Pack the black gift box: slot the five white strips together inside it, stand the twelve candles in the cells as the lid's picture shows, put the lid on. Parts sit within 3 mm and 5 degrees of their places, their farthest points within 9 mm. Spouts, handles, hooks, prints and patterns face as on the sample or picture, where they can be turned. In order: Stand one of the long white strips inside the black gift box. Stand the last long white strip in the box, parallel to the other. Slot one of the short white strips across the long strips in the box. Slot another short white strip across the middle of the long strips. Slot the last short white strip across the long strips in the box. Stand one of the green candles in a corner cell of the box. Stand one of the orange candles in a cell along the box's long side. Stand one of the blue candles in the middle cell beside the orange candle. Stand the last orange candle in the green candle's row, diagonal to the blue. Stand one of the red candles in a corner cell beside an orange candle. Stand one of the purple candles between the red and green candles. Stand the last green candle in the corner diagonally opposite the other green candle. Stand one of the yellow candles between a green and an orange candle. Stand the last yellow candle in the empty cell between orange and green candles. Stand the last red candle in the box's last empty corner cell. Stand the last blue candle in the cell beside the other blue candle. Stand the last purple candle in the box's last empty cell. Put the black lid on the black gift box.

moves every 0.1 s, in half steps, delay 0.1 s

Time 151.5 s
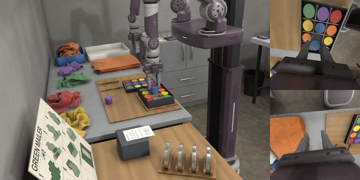C524 R490623690500600500536500407042e512500681 L514635559500600500597499526039e523508560

L502498499
hold
hold
hold
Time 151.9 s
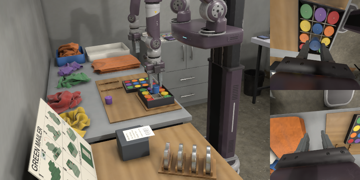C524 R490623690500600500536500407042e512500681 L515635559501600501596499527039e525509561

hold
L506516498
L508532497498500501500
L506538498
L501538497
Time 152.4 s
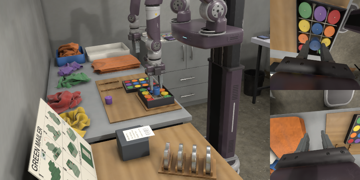C524 R490623690500600500536500407042e512500681 L516639559501600500596499527039e524512560

L502530499
L502518499
L502506499
hold
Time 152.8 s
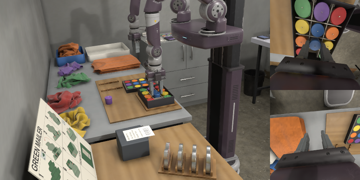C524 R490623690500600500536500407042e512500681 L516646559501600500596499527039e523519560

hold
L502500499500500500510
L502500499500500500507
hold
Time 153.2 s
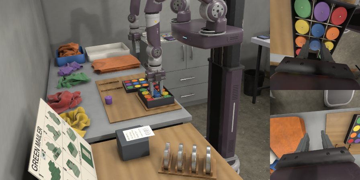C524 R490623690500600500536500407042e512500681 L516646559501600500596499527039e523519560

hold
hold
hold
hold
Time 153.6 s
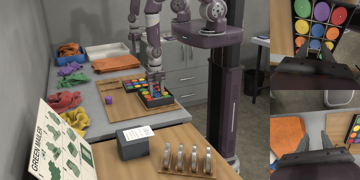C524 R490623690500600500536500407042e512500681 L516646559501600500596499527046e523519560

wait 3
L502480499
L500464500
L490472501
L479486501
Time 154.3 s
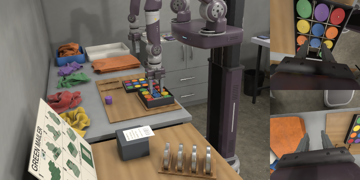C524 R490623690500600500536500407042e512500681 L515642559500600500596500527046e523515560

L473494501
L469494503
L467494503
L450496503
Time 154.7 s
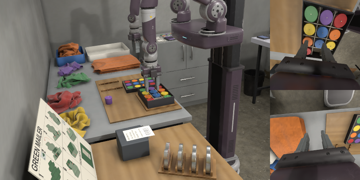C524 R490623690500600500536500407042e512500681 L509640560501600500596499527046e519514561

L431496503
L419496505
L412498508
L409498507
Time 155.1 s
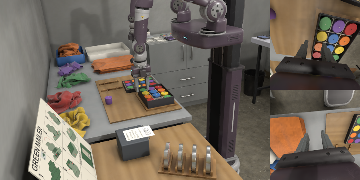C524 R490623690500600500536500407042e512500681 L495640561501600500596499527046e516516563

L406496506
L406496506499500504500
L409498507
L411502506
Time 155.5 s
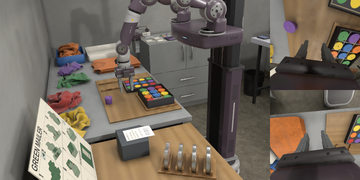C524 R490623690500600500536500407042e512500681 L474640562501600500596499527046e512524565

L411506506
L425508505
L444510503
L469508503
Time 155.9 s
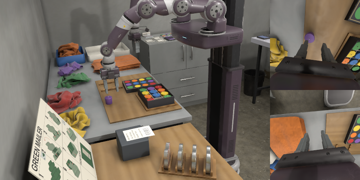C524 R490623690500600500536500407042e512500681 L455641564501600500596500527046e508539567

hold
L501500497
hold
L504498499501500502500
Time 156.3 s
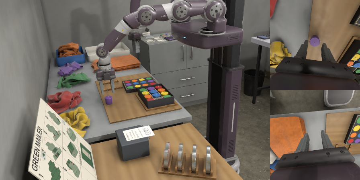C524 R490623690500600500536500407042e512500681 L451642564500600500596500527046e508545567

hold
hold
hold
hold
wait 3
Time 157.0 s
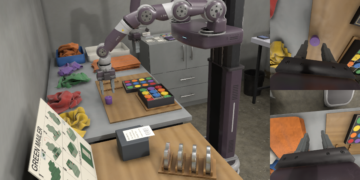C524 R490623690500600500536500407042e512500681 L451642564499600500596501527046e508544567

L503516497500500500510
L501532497
L501532497
L501524497
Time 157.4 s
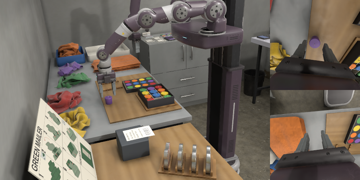C524 R490623690500600500536500407042e512500681 L451647564499600500596501527056e508548567

L504512499
hold
hold
L502498499
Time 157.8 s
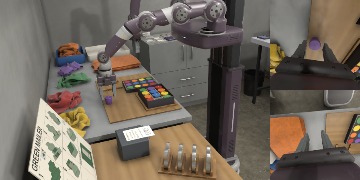C524 R490623690500600500536500407042e512500681 L451650564499600500596501527056e508552567

hold
hold
L504498499501500502460
L504498499501500502460
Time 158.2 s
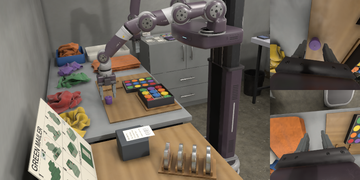C524 R490623690500600500536500407042e512500681 L451650564499600500596501527056e508552567

L502498499500500500460
L502498499500500500490
L504494499500500500490
L504478499500500500490
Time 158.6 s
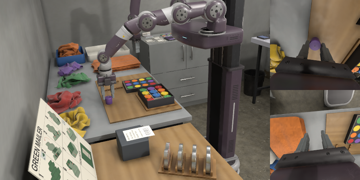C524 R490623690500600500536500407042e512500681 L451650564499600500596501527039e508552567

L504456499
L516434497
L533426492
L564442483
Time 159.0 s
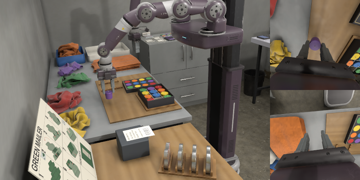C524 R490623690500600500536500407042e512500681 L452639563498600500596502527039e508541567

L594466477
L609486472
L611496471
L611500473
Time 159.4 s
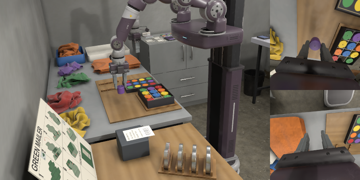C524 R490623690500600500536500407042e512500681 L472633559498600500596502527039e513520564

L611500473
L611500473
L611502473
L611504471
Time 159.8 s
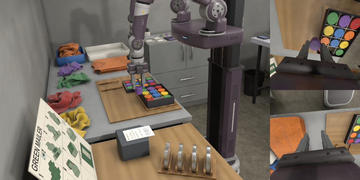C524 R490623690500600500536500407042e512500681 L495633553498600500596502527039e519510558

L609506472
L590510479
L565512485
L535508492
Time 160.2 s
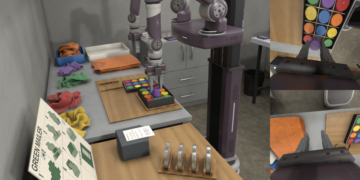C524 R490623690500600500536500407042e512500681 L516635548498600500596502527039e524508552

Le489504487
hold
hold
hold
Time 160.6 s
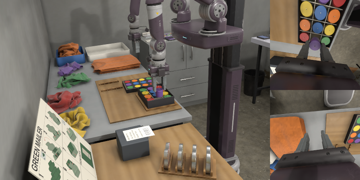C524 R490623690500600500536500407042e512500681 L519635548499600500596501527039e524508549

hold
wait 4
L503516501
L503532501502502499500
L502538499
